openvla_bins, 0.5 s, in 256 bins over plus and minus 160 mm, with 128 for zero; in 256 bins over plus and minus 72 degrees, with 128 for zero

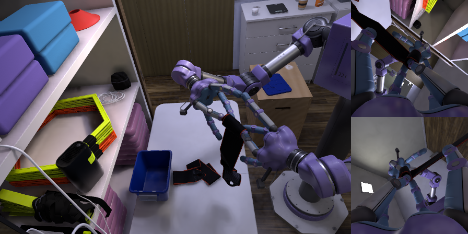R 182 2 818, 55 68 -49, 83 -37 43, 0, tips 0 -9 182, 116 0 177, 0 10 183, -116 0 177. L 226 46 764, -49 -36 80, -86 32 -39, 0, tips 0 5 182, 115 0 177, 0 -15 183, -123 0 175. Camera 1140, -15 -71 -69

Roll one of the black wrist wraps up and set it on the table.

128 128 128 128 128 128 0 128 128 128 128 128 128 128 128 128 128 128 128 128 128 128 128 128 128 0 128 128 128 128 128 128 128 128 128 128 128 128
